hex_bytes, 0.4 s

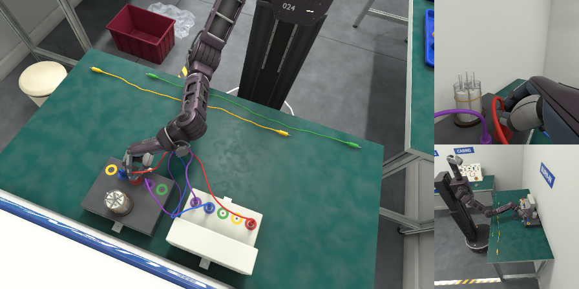R -181 630 216, -33 68 -66, -94 -29 17, 0, tips 20 36 103, 20 42 105, 5 46 107, -8 35 49, -18 34 44. Base. Camera 713, 5 90 44, 100 -6 0

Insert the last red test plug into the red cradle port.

84D81B7BC8047F7800FFF7F77BF82880D81B81380181E811800800800800800800801801803
